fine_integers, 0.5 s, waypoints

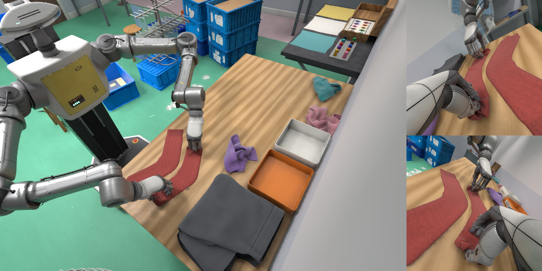R 690 -118 817, 1 2 -100, 25 97 3, 39, tips 14 22 134, 25 77 135, 6 79 135, -11 78 132. L 665 144 821, 4 -6 -100, -54 84 -7, 0, tips 18 -48 133, 25 -62 136, 6 -59 135, -11 -54 131. Base. Camera 1083 -253 1601, -42 47 -78, 80 60 -7
69012,-11775,81743,3975,31081,389,3930,1388,2222,13449,2507,7687,13536,625,7856,13526,-1136,7771,13154,66527,14445,82129,-8827,29899,-1113,0,1830,-4841,13286,2506,-6215,13626,579,-5923,13548,-1141,-5422,13143,0,0,0

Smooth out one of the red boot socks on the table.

69246,-11146,81559,3962,31071,608,657,1625,4380,12986,2406,6296,13324,621,6936,13421,-1134,6813,13155,66584,14436,82032,-8828,29904,-1110,0,1934,-6179,12704,2294,-5039,13199,580,-5442,13320,-1142,-5412,13142,-29,15,2
